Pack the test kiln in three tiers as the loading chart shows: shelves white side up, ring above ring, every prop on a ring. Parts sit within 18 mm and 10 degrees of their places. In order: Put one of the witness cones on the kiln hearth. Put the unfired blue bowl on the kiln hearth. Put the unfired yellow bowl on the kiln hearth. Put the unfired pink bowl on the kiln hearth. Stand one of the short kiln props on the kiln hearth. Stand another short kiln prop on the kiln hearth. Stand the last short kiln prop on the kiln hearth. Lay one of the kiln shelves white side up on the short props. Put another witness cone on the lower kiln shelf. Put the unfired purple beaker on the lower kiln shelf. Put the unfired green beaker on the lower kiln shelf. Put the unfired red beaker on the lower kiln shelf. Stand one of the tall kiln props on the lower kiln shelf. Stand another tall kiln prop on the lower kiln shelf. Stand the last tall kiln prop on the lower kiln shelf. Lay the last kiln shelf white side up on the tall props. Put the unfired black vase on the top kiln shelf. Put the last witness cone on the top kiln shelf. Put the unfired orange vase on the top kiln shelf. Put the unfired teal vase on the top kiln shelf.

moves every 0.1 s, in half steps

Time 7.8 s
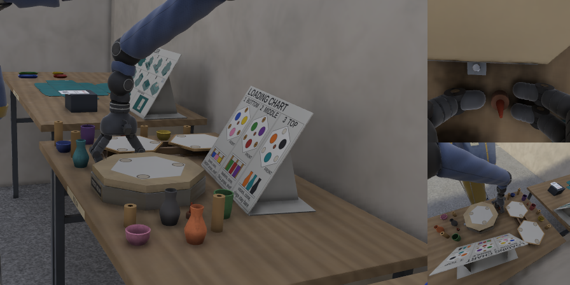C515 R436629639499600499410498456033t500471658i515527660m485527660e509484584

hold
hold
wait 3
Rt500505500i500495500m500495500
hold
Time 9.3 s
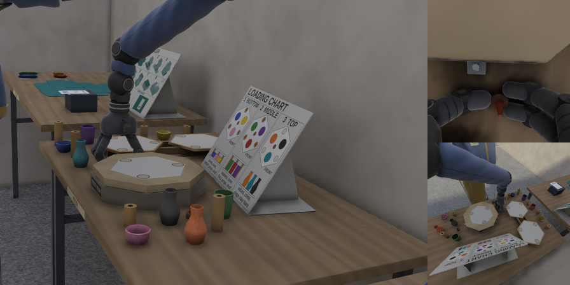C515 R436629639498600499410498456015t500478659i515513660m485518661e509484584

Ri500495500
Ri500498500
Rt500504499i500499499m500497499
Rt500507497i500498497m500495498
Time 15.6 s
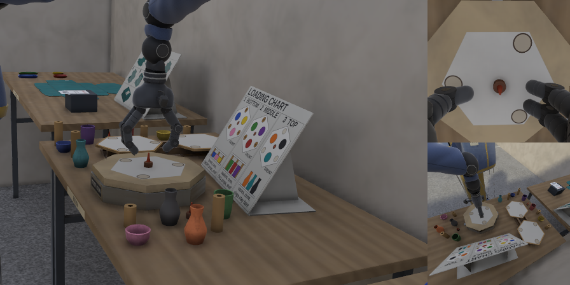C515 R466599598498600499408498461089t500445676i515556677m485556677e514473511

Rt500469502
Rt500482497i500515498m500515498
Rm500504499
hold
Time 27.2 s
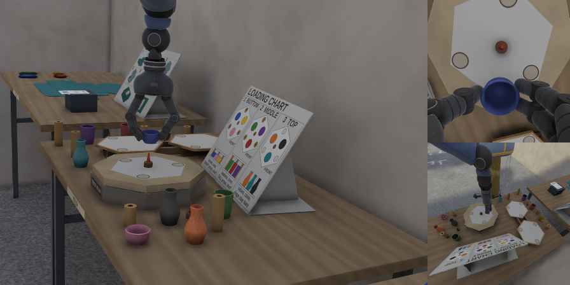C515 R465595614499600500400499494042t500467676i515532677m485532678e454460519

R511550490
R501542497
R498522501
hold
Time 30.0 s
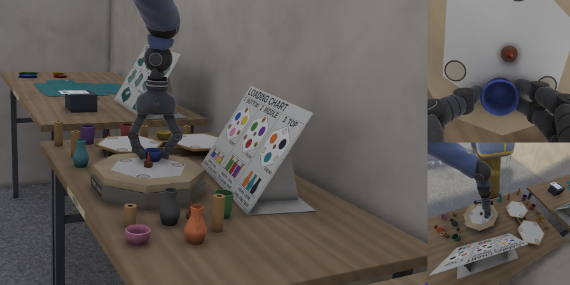C515 R467606613500600500400500494043t500467676i515532677m485532678e455467520

Rt500498500i500503500m500503500
Rt500497500i500504500m500504500
Rt500493500i500508500m500507500
Rt500484500i500515500m500515500
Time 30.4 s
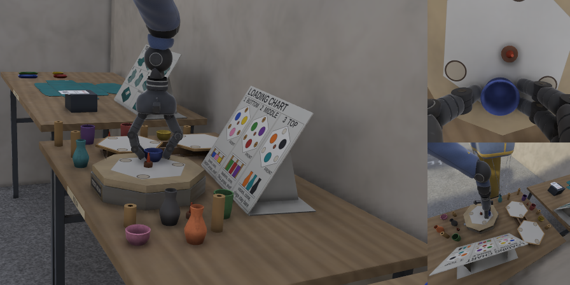C515 R467606613500600500400500494051t500463676i515536678m485537678e454466520

Rt500481500i500518500m500518500
hold
R497496499m500507500
hold
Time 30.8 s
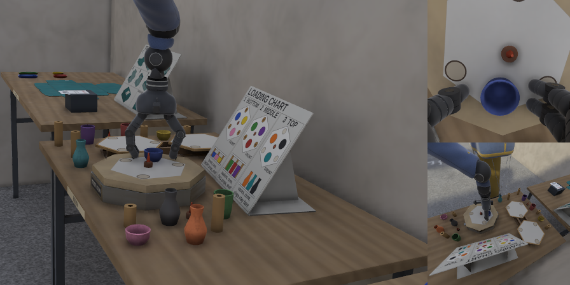C515 R467606613500600500400500494085t500445676i515553678m485553678e454466520

hold
hold
R496468502
R496436506500502500500
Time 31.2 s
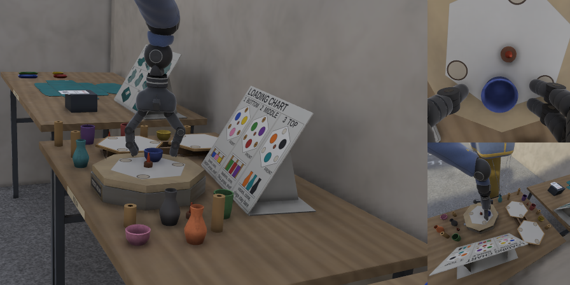C515 R467602613500600500400500495087t500444676i515554678m485554678e454466519

R497418526500508500500
R497420551500514500500e507462528
R494434581500520500500e519466564
R494452604498526501500
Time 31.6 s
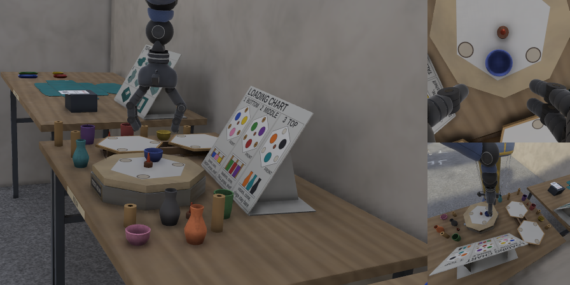C515 R466587625500600501400500506087t500444676i515554678m485554678e455458525

R495470614498530501500
R494482617500532500500
R493492615500534500500e522504605
R493498615500536500500
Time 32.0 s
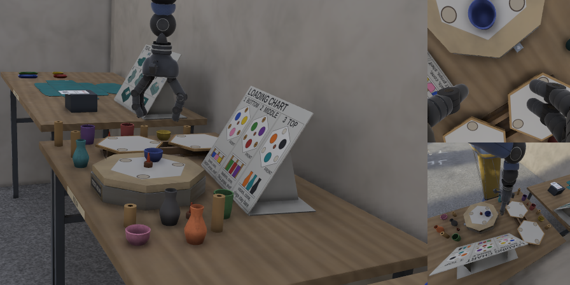C515 R465585650499600500405500530087t500444676i515554678m485554678e461457547

R494502617499538498500
R494504617501540497500
R493508615502540499500e506524600
R494510613502540499500e500524607
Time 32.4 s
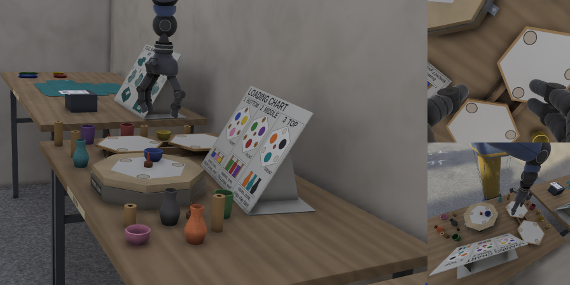C515 R465586674500600500417500556087t500444676i515554678m485554678e463461570

R494512613502538499500
R494514613501538497500
R492516614501540497500e485516613
R493516615502538499500e478504621
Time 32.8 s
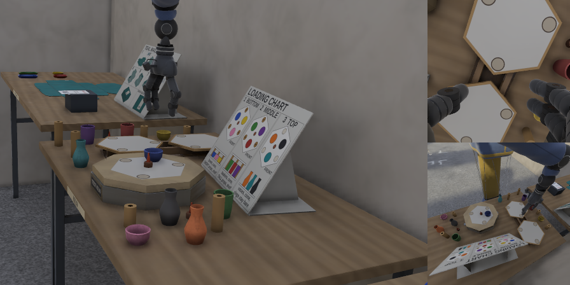C515 R464590698500600500437500578087t500444676i515554678m485554678e461465594

R495518614502536499500e473512616
R494524613501534497500
R492532609501532497500
R494532608502530499500
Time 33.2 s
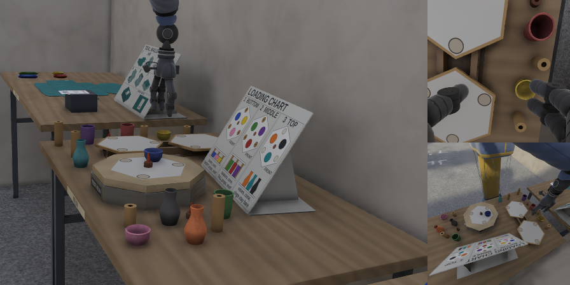C515 R463596722499600499458500591087t500444676i515554678m485554678e455470618

R493546598502526499500
R494556586501522497500
R496564554501516497500e465556564
R497562526501510497500e476548537
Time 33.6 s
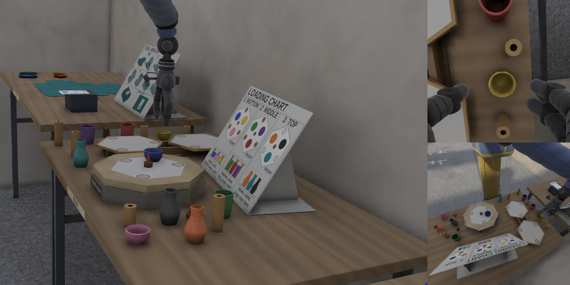C515 R462608737499600499472501596087t500444676i515554678m485554678e447482636

R500538504e490532512
R499514498e496516504
hold
hold
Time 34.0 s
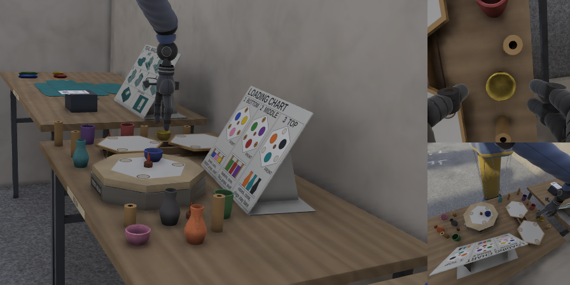C515 R462611737500600500473500596087t500444676i515554678m485554678e446485638

R497518504t500505500i500495500m500496500
R498536505t500512500i500487500m500488500
R496544504t500512500m500488500
R497538504502500499500t500512500i500488500m500488500
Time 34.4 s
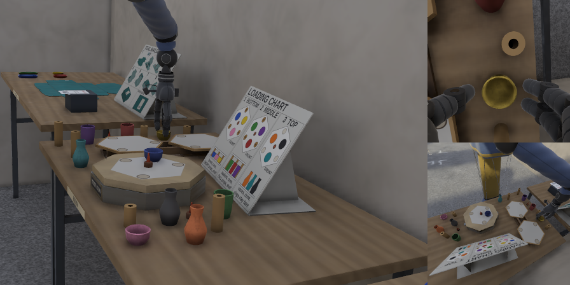C515 R462619738500600500473500596066t500455676i515543678m485544678e444489639

R498526501t500512500i500488500m500488500
R499516498t500512500i500489500m500488500
Rt500501500i500499500m500499500
R498502501t500505499i500497500m500496499
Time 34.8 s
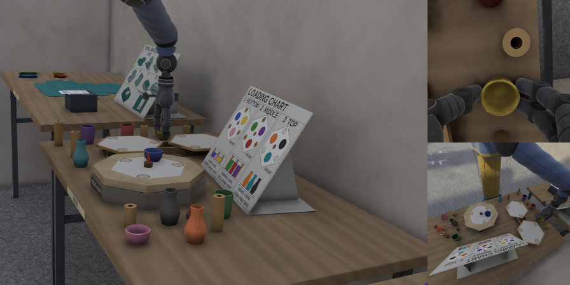C515 R462622738500600500473500596048t500464677i515534678m485535678e444492640

Rt500509498i500494499m500494499
Rt500513497i500490498m500490498
hold
Rt500511497i500490498m500491498
hold
Ri500491498
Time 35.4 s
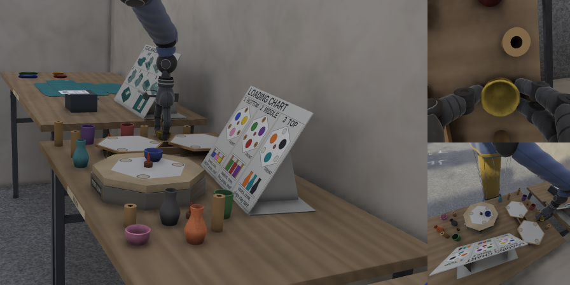C515 R462623738500600500473500596042t500468676i515532678m485532678e444492640

R496492500
R497470499
R499444494e509466496
R500428469500502500500
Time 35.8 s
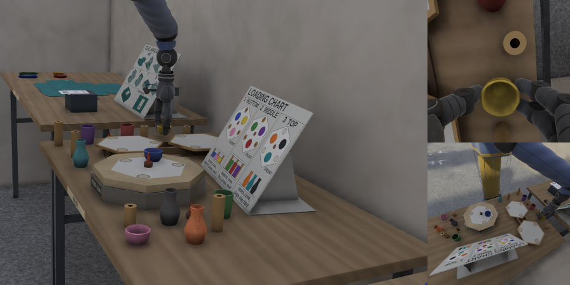C515 R462617738500600501473500596042t500468676i515532678m485532678e445488638

R499428440498504501500
R506440414498506501500
R507452402498508501500
R507462394499510503500e540472402
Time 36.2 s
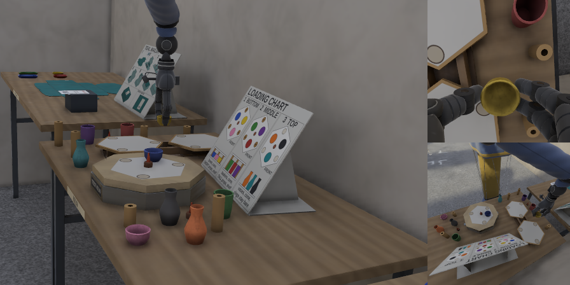C515 R464603719501600500478500597042t500468676i515532678m485532678e454479620

R506468392499510503500
R506472392498510501500
R505478390498512501500
R508478391498512501500
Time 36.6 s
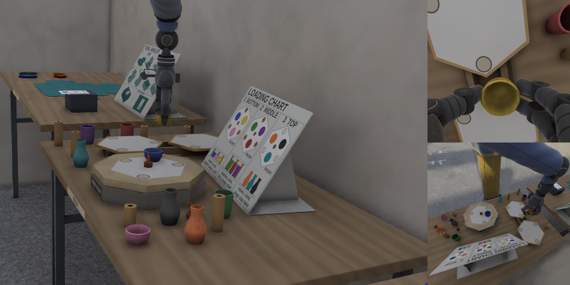C515 R465598696501600501485500599042t500468676i515532678m485532678e461475597

R509480388498512501500e517486395
R510482390498512501500e511484398
R508482391499514503500e507492394
R507482389499514503500e504494388
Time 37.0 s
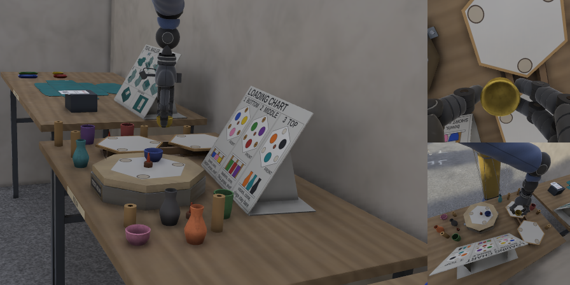C515 R468595673500600501495499600041t500468676i515532678m485532678e464472574

R509482388498514501500e498492394
R510484392498512501500e493494398
R510486392498512501500e489496398
R510484390498512501500e485494391
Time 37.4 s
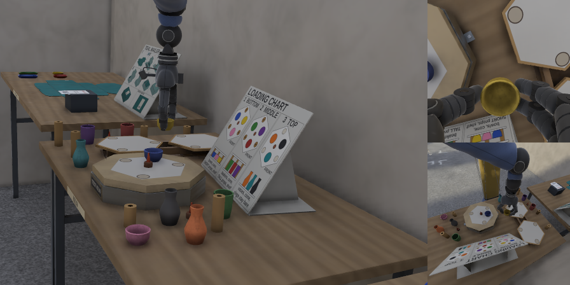C515 R471592650500600501504499600041t500468676i515532678m485532678e462469551

R508488391498512501500e481498395
R510486390500512500500e476492394
R510488392500512500500
R512488391498512501500
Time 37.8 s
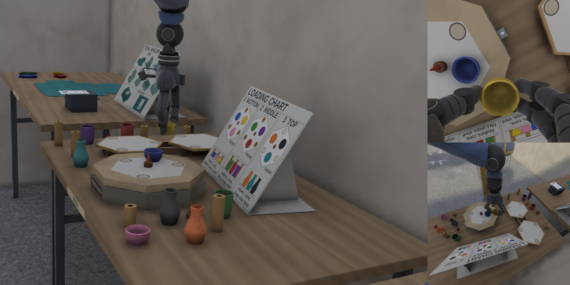C515 R473590626500600501513499599041t500468676i515532678m485532678e457468528

R510494390498510501500
R510496392498508501500e461504405
R512500391498508501500e460500411
R510512396497506499500e460506415
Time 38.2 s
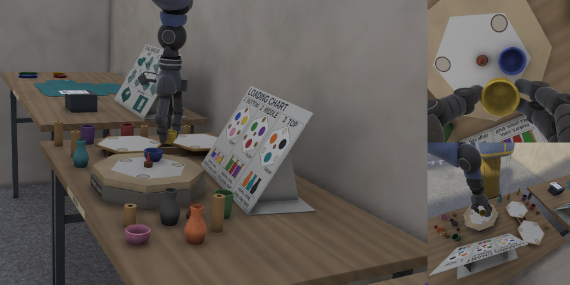C515 R476590603500600500519500598041t500468676i515532678m485532678e449468507

R511522405499504498500e460516424
R507540429e471520447
R503552453
R501552479
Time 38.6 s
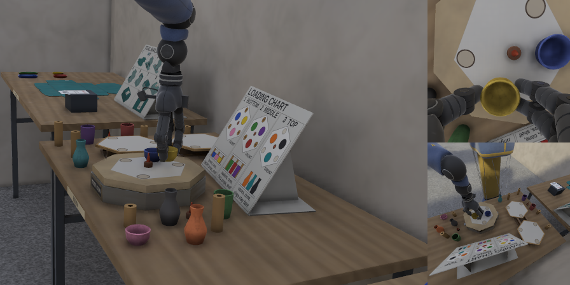C515 R478600589500600500520500598041t500468676i515532678m485532678e443471496

R500542496
R498522501
hold
hold
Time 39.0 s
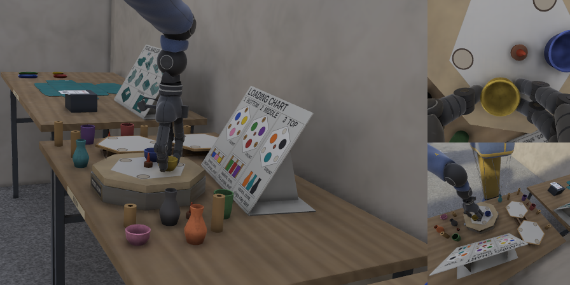C515 R478605589500600500520500598041t500468676i515532678m485532678e443474496

hold
hold
R496500502
R497504504
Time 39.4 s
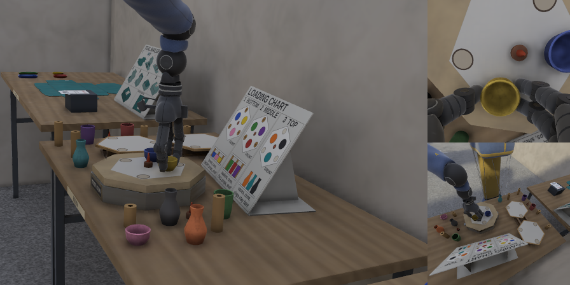C515 R478605589500600500520500598041t500468676i515532678m485532678e443475496

R496506502
R496506502
R496506500
R498506501
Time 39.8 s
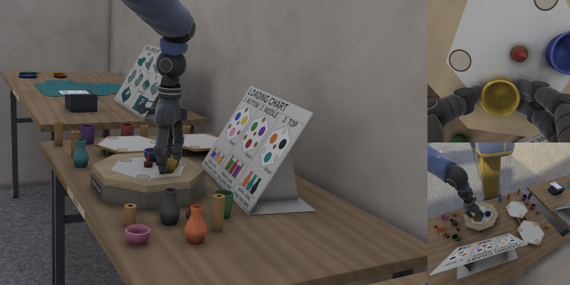C515 R478607590500600500520500598041t500468676i515532677m485532677e444475497

R498496501
hold
hold
hold
hold
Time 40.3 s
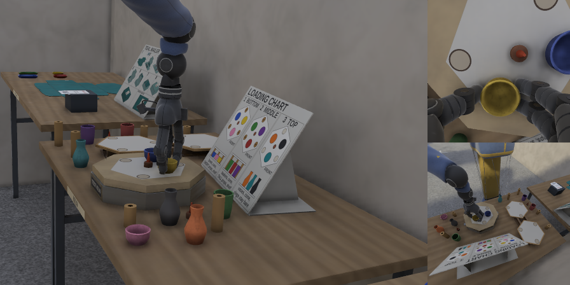C515 R478606590500600500520500598041t500468676i515532677m485532677e444476497

hold
R497496499t500508498i500493499m500494499
Rt500503500i500498500m500498500
Rt500499500i500501500m500501500
Rt500498500i500502500m500502500
Rt500497500i500503500m500503500
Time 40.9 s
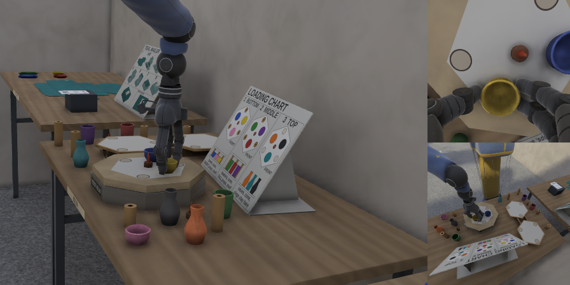C515 R478606589500600500520500598046t500466676i515534678m485534678e443475497

Rt500496500i500504500m500504500
Rt500488500i500512500m500512500
Rt500480500i500519500m500519500
hold
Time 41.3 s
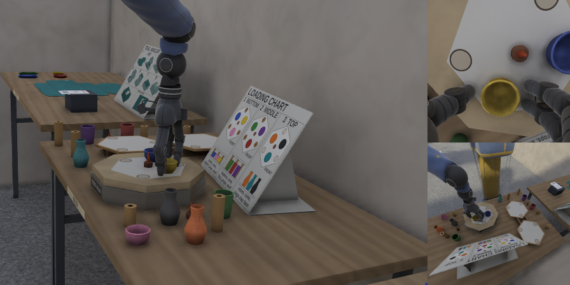C515 R478606589500600500520500598075t500450676i515548678m485548678e443475497

hold
hold
R498466501
R497438499498502501500
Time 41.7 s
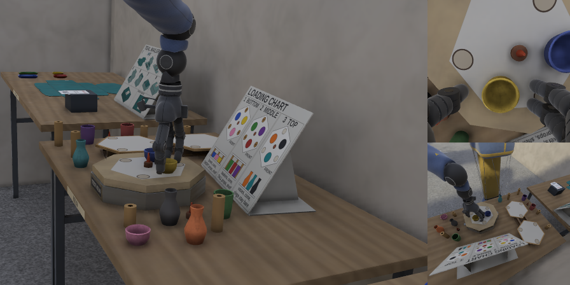C515 R478602589500600500520500598087t500445676i515554678m485554678e443475496

R494422483
R488428459500504500500
R485444425500508500500
R482464402501514502500e437490420
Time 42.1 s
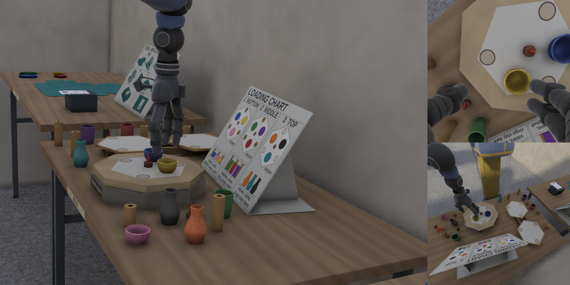C515 R476590578500600500525500597087t500444676i515554678m485554678e436470486

R481484391499518503500
R485494389498522501500
R482504388498522501500
R479512387498524501500
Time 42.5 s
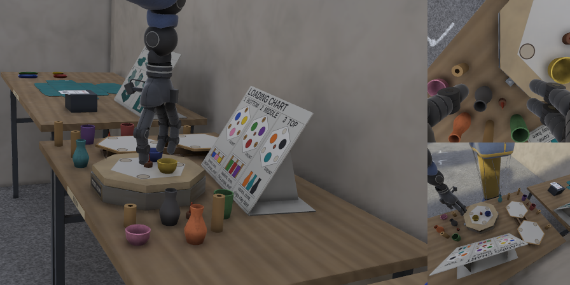C515 R473590554499600500539500592087t500444676i515554678m485554678e421472468

R479518387498524501500e425514430
R480522389499522498500e423512436
R482528393499520498500
R480536394497516499500
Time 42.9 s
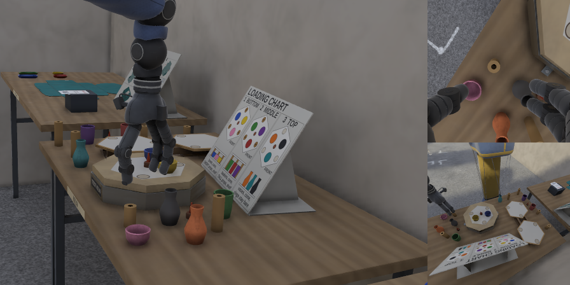C515 R469595531500600500553500585087t500444676i515554678m485554678e404475455

R482546406498512501500
R483556421
R488562450499502498500
R493558477
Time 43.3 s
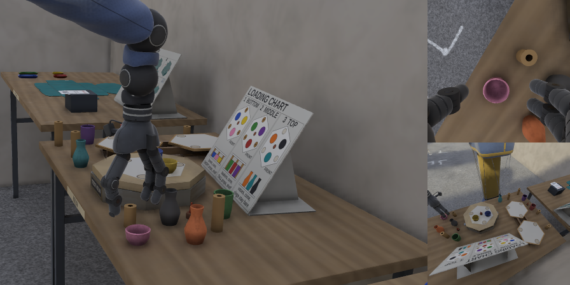C515 R467608517499600500556500583087t500444676i515554678m485554678e395477449

R495536494
hold
hold
hold
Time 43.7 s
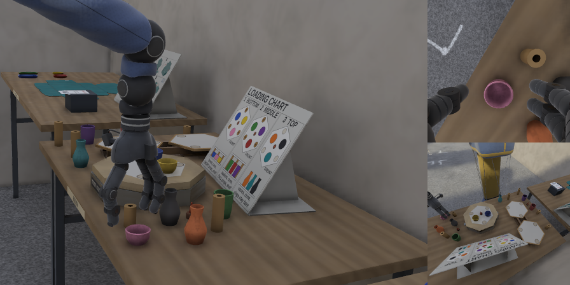C515 R466611516500600500556500583087t500444676i515554678m485554678e396478449

R498496501
hold
hold
R501496502
hold
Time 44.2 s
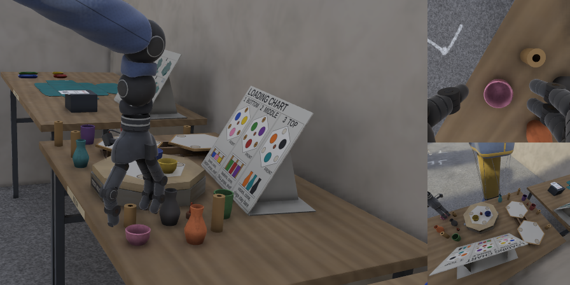C515 R467611516500600500556500583087t500444676i515554678m485554678e396478449

hold
hold
R507498492
R517498485
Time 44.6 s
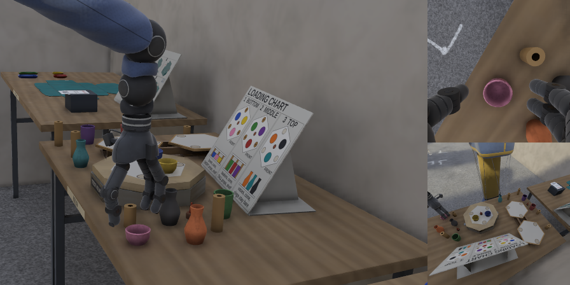C515 R468611515500600500556500583087t500444676i515554678m485554678e396478449

R514498488
hold
hold
hold
hold
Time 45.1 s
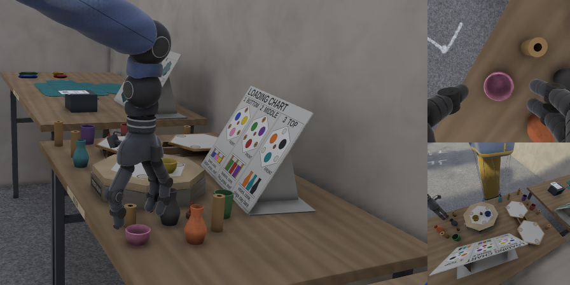C515 R470612514500600500556500583087t500444676i515554678m485554678e396478450

hold
R496496500
hold
hold
hold
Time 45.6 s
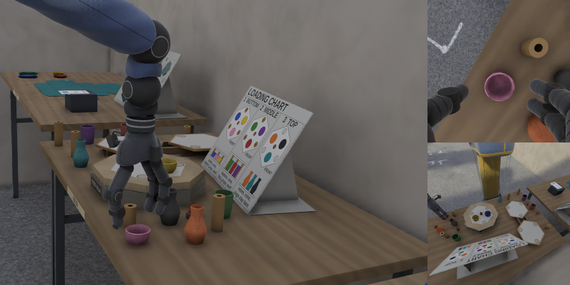C515 R470611514500600500556500583087t500444676i515554678m485554678e396478449

R497516499t500509500i500491500m500491500
R497534499t500513500i500488500m500488500
R497542499t500512500i500488500m500488500
R500536500t500512500i500488500m500488500
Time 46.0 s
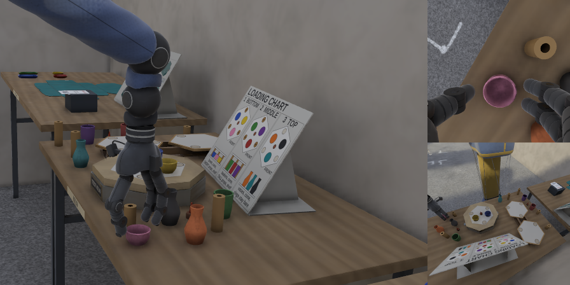C515 R470618514500600500556501583066t500455676i515544678m485544678e399478451

R497526499t500512500i500488500m500488500
R496514502t500511500i500488500m500488500
R498504501t500503500i500498500m500498500
R498500501t500506499i500496499m500495499
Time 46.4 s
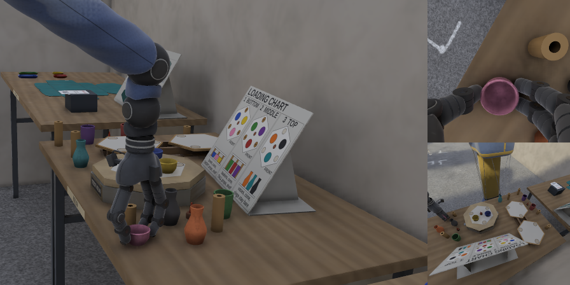C515 R470622514500600500556500583044t500466677i515532678m485533678e400479452

Rt500510497i500494498m500493498
Rt500511497i500493498m500491498
Rt500511497i500492498m500490498
hold
R498498501m500490498
Ri500493499
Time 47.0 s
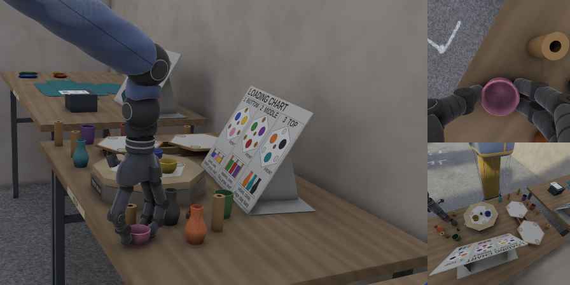C515 R470622514500600500556500583041t500468676i515531677m485533678e400479452

hold
hold
R496470502
R495440507500498500500
R490420530500492500500
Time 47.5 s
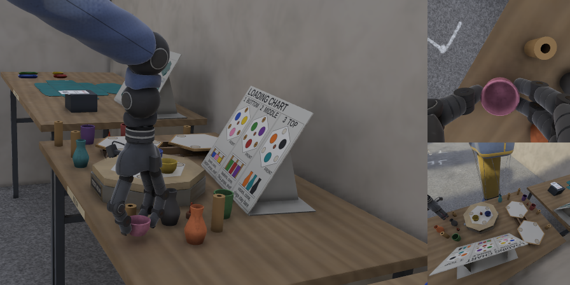C515 R469615514500600500555500583041t500468676i515531678m485533678e398478450

R485416555500484500500
R480426580500476500500
R476440595501472502500
R474450605501468502500
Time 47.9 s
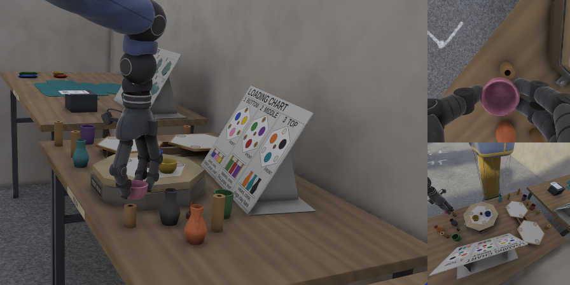C515 R466602529501600500543499590041t500468676i515531678m485533678e400477452

R474458605498464501500
R474464609500462500500
R474468609501462502500
R474472609501462502500
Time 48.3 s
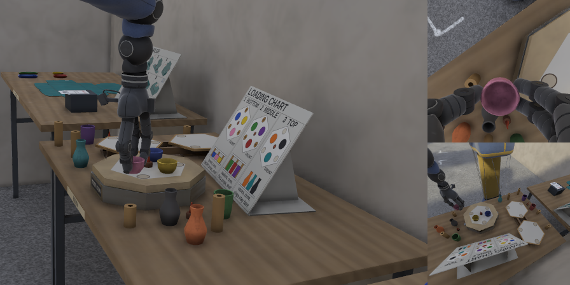C515 R460594553500600500514500599041t500468676i515531678m485533678e411476460

R475474611501464502500
R475480611500466500500
R477486610500468500500
R476500608500470500500
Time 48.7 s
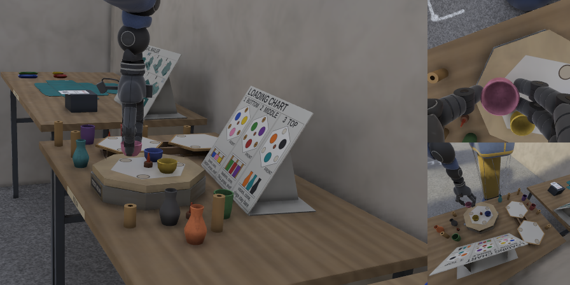C515 R456591574501600500492500600041t500468676i515531678m485533678e427477475

R479516600501474502500
R482534576501482502500
R487548549502490499500e546460560
R491550522502496499500e529456539
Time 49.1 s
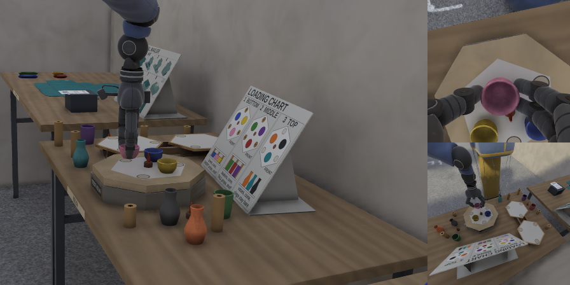C515 R453598590499600499478501598041t500468676i515531678m485533678e438478489

R496544509
R496528500
hold
R499498498
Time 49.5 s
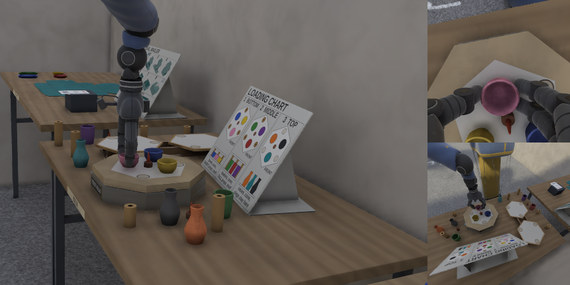C515 R452604591500600500478500597041t500468676i515531678m485533678e441475493

hold
hold
hold
R496498502
R494502501
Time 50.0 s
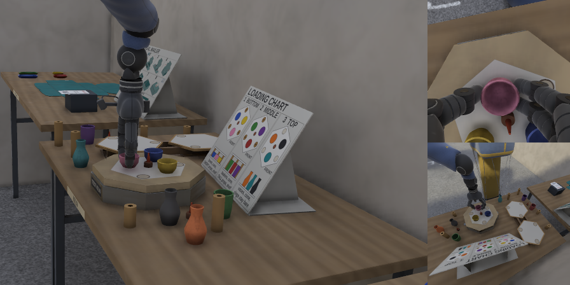C515 R452604591500600500478500597041t500468676i515531678m485533678e441475493

R494506501
R496506502
R498506501
R498506501
